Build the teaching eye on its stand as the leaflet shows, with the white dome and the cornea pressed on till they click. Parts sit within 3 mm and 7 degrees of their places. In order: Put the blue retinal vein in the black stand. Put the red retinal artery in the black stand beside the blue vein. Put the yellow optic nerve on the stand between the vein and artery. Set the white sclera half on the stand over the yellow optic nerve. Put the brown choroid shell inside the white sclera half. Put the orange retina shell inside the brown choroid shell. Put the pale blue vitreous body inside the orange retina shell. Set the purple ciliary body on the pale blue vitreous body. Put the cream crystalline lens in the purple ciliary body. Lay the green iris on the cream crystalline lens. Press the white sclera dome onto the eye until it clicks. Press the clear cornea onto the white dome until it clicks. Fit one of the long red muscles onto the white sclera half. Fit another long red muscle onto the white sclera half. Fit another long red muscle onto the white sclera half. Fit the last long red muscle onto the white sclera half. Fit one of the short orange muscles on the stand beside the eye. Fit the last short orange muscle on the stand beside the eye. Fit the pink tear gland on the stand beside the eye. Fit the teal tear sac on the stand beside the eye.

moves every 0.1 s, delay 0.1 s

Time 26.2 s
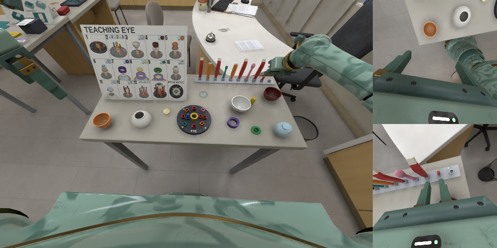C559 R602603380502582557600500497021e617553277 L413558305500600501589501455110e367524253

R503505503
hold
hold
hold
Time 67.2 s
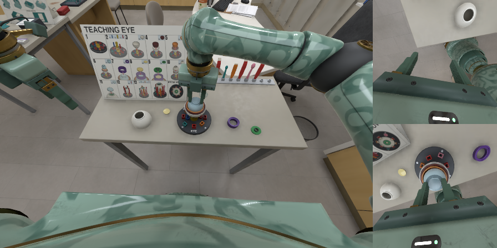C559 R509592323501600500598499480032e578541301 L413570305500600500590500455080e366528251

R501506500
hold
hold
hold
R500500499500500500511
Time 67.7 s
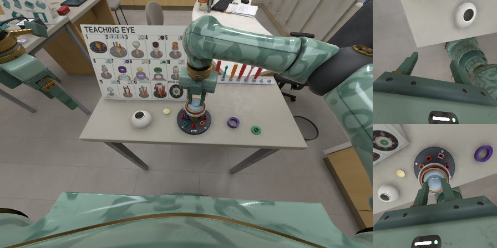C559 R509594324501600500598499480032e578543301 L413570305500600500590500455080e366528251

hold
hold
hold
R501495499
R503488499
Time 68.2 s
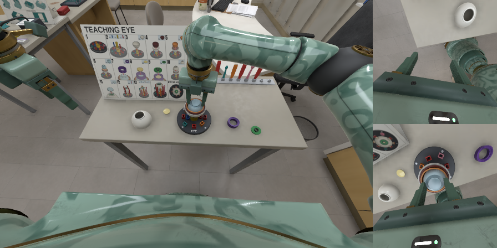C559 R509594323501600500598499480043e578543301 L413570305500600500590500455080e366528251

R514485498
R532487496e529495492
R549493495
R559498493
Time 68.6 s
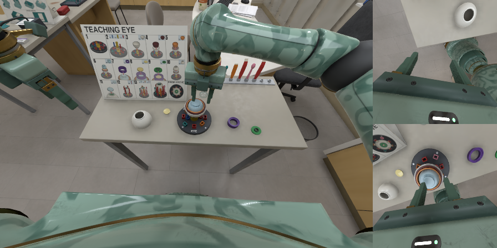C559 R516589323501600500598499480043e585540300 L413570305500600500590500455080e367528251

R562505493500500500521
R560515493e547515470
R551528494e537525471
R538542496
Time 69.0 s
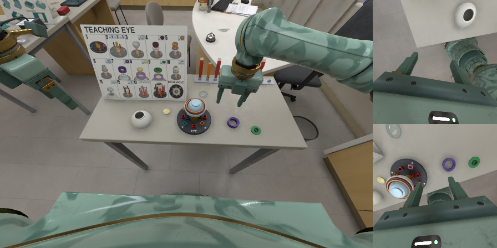C559 R538590321500600500598500480064e606543289 L413570305500600500590500455080e366528251

R524544497500500499500
R511536498
R504523499
R501510499
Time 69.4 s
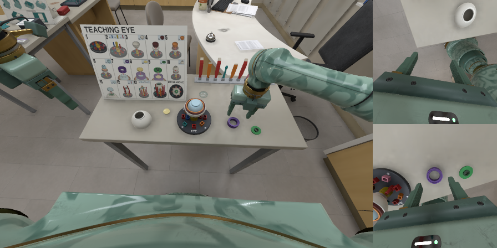C559 R552608319500600500598500480064e614554281 L413570305500600500590500455080e366528251

hold
hold
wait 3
R499499500
hold
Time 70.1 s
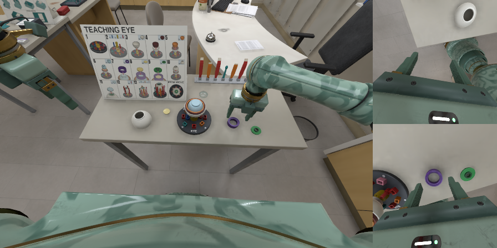C559 R553611319500600500598500480064e614556280 L413570305500600500590500455080e366528251

hold
hold
R499511499
R498521499
R499524499
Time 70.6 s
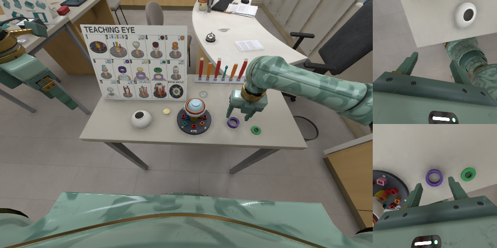C559 R552611319500600500598500480064e614557280 L413570305500600500590500455080e366528251

R500520499
R500512499
R500503500500500500481
hold
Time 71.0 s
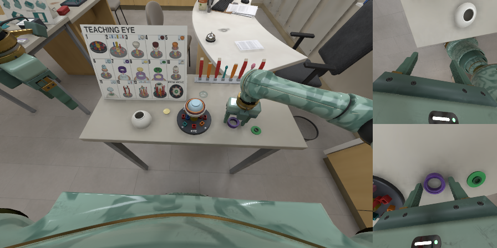C559 R552621319500600500598500480064e613561279 L413570305500600500590500455080e366528251

R500499500
hold
R500498499500500500495
R500489499
R499478500
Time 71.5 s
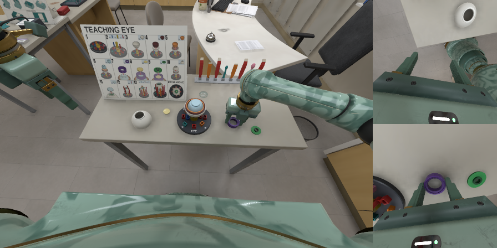C559 R552621319500600500598499480049e613561279 L413570305500600500590500455080e366528251

R496462500
R492450500
R484445501
R474448502
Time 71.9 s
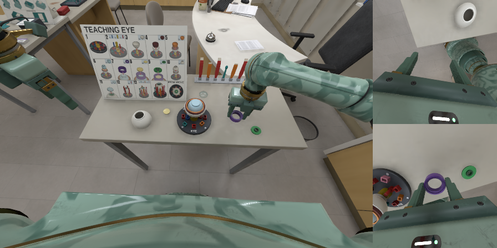C559 R550606319500600500598500480049e613552282 L413570305500600500590500455080e366528251

R463459504e473475524
R453472505500500501500
R446486506
R443496506
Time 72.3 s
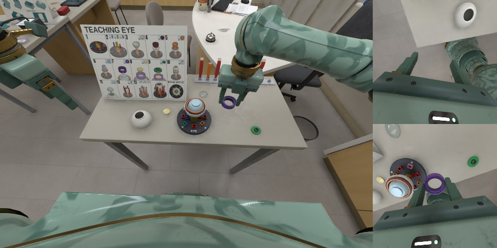C559 R535588321501600500598499480049e601541292 L413570305500600500590500455080e366528252

R446500506e451500520
R453501505
R469503503
R486503502
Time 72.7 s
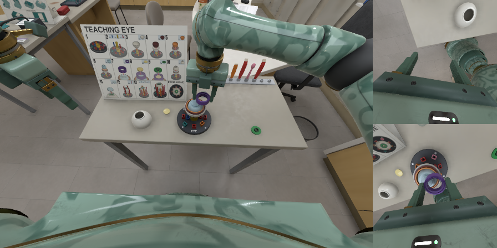C559 R512587323501600499598499480049e581539301 L413570305500600500590500455080e366528251

R496503501
R499501500
hold
hold
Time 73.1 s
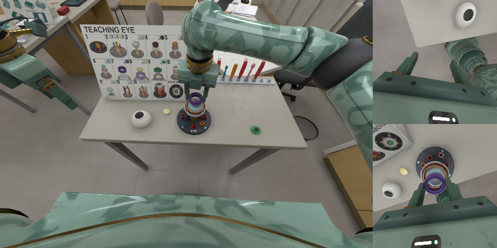C559 R508588324500600500598500480049e577540302 L413570305500600500590500455080e366528251

R501503499500500499500
R502506500
R501509500
R501510499
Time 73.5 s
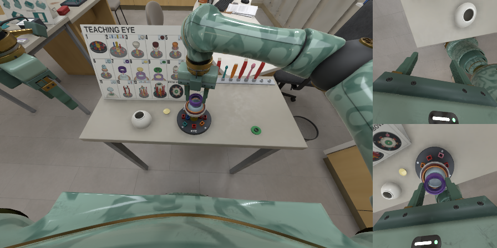C559 R509590324501600500598499480049e577540302 L413570305500600500590500455080e366528251

R501507499
hold
R500500500
hold
R500500500500500500511
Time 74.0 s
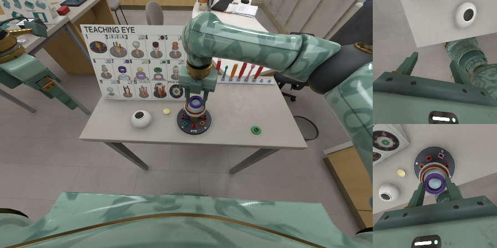C559 R509593323501600500598499480049e578542302 L413570305500600500590500455080e366528251

hold
hold
hold
R500498499
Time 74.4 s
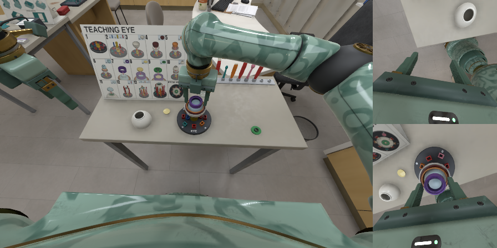C559 R509593324501600500598499480060e577542301 L413570305500600500590500455080e366528251

R501489499 L502495501
R503480499 L507492503
R512478497 L519500508500498500500
R524482494e522491494 L532512514500496500500
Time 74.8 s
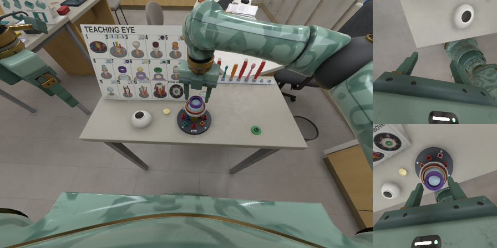C559 R510587323501600500598499480060e578539302 L416568306500600500590500456080e367527253

R541494492e538500488 L542523519500495500500
R554505490e550507481 L547529521500495500500
R560511487e555511474 L549531522500494500500
R562512487500500500474e552512469 L550531522501494500466
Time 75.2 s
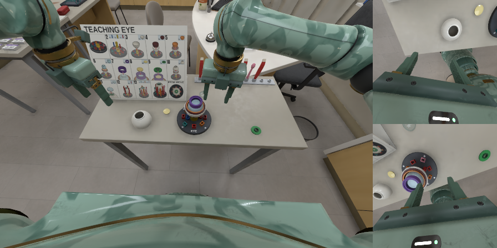C559 R525585320501600500598499480060e593538296 L431577313500600499592500462080e375523268

R562512487e550512464 L549532522501494499500
R561514486 L549532522501495499500
R561517487 L549532522501495500500
R559521488 L549532522501494500500
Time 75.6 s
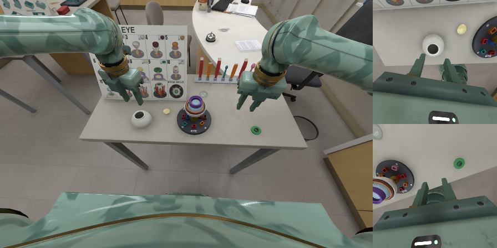C559 R552591315500600501598500480034e616543281 L452591323500600499595500470046e390525288

R551530489 L548533521501494499500
R540537491 L543532519501495499500
R524535494 L530528514501496499500
R510527498500500499500 L518522508
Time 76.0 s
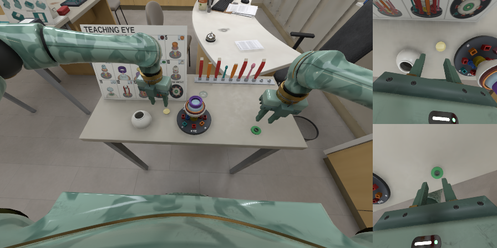C559 R574604311500600500598500480034e629549263 L472605332500600499597500478046e410532301

R502514499 L507513504
R500504499 L501504501501500500500
hold
hold
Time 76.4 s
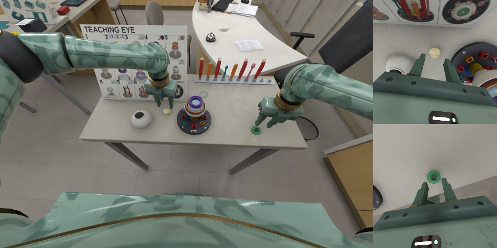C559 R576611310500600500598500480034e629552261 L477611335500600499598500480046e415537303

L500511500
L500521501
L500523501
L500519500
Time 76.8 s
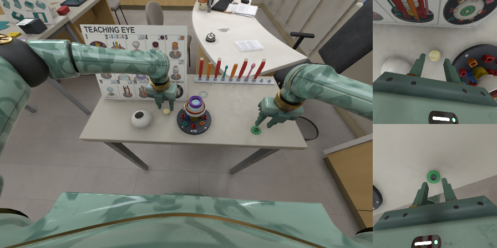C559 R576611310500600500598500480034e629552261 L477617335500600499598500480046e416539303

L500512499
hold
hold
L500499499500500500482
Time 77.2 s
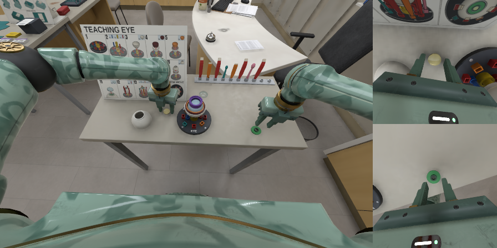C559 R576611310500600500598500480034e629552261 L477621335500600500598500480046e416543303

hold
hold
hold
L500498500
L500490500
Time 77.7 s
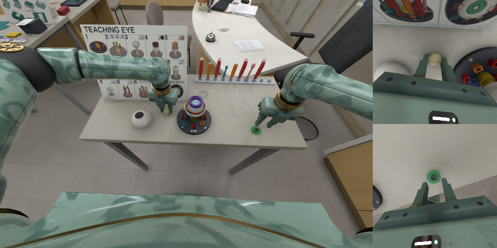C559 R576611310500600500598500480034e629552261 L477621335500600499598500480031e416543303

L500480500
L501466499
L504454498
L509447497
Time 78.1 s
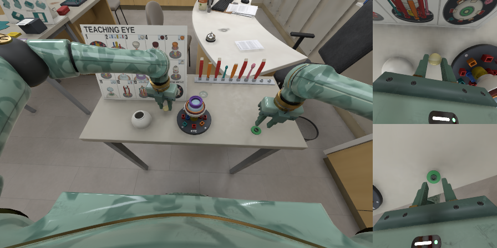C559 R576611310500600500598500480034e629552261 L478612335500600500598500480031e415538303

L514447495
L523452491
L531460488
L540473486
